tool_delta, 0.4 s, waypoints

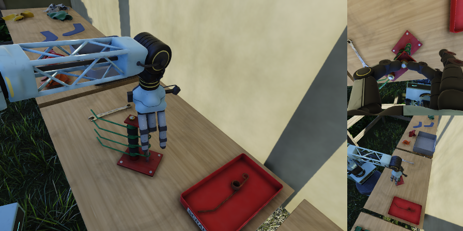R -50 492 538, -3 99 12, 31 13 -94, 12, tips 0 -21 157, 30 94 177, 0 14 160, -30 94 176. Base. Camera 716, 6 64 77, 100 -9 0

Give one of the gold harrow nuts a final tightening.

R500500500500502515488t500500500i500500500m500499499r500500500 B500500500
